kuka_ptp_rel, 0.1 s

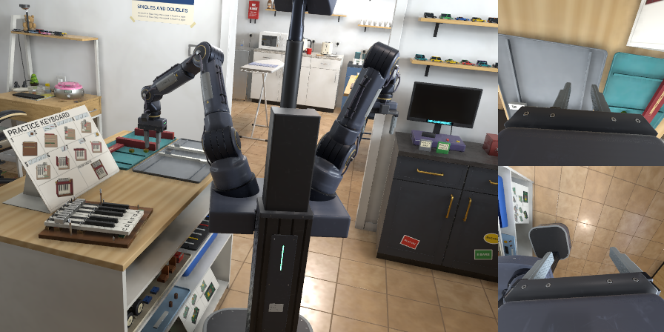R joints 32 -9 2 104 -18 75 -27, 287 -426 1108, 0 0 -100, 0 -100 0, 110. L joints -9 37 -67 93 25 56 104, 394 489 955, 0 0 -100, 28 96 0, 38. Torso joints 537. Base. Camera -1342 222 1544, 93 -8 -35, -6 -100 8

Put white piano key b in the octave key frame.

L: PTP_REL {A1 -0.11, A2 2.65, A3 1.19, A4 -3.98, A5 0.46, A6 2.09, A7 2.25}
